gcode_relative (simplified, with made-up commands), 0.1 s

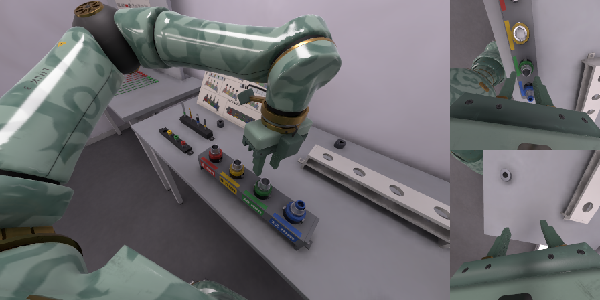R 313 -400 1053, 0 -1 -100, 99 11 0, 62. L 396 27 1043, 0 0 -100, 74 -68 0, 35. Base. Head 23 46. Camera 167 31 1311, 64 27 -72, 39 -92 0

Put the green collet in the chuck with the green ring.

T2 G91 G1 X8.1 Y23.3 Z-1.6 A0.1 B0.1 C0.7 S35.3
